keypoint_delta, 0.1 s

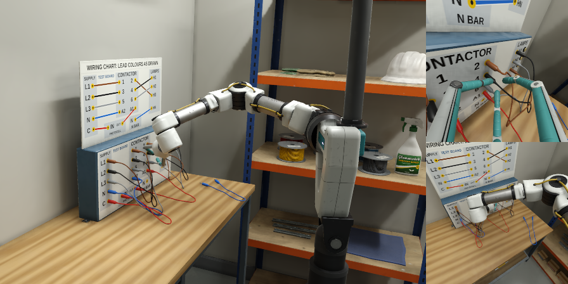R -223 492 1725, -28 42 86, 94 29 16, 27, tips 0 -17 199, 18 11 200, -18 11 199. Base. Camera 1525, 1 24 97, 100 -5 0

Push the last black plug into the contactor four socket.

R538482472509521494500524486t500500499i500500500m500500501 B500500500
